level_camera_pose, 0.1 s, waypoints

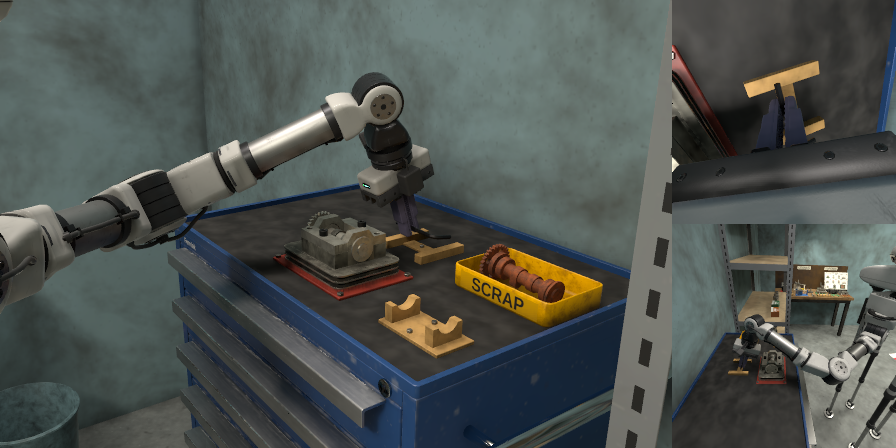R 115 358 1038, 25 94 21, 78 -33 53, 5. Base. Camera 1357, 0 32 95, 100 1 0
R529589509525594521578467553005 B500500500

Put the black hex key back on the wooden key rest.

R529593510525594521579467552000
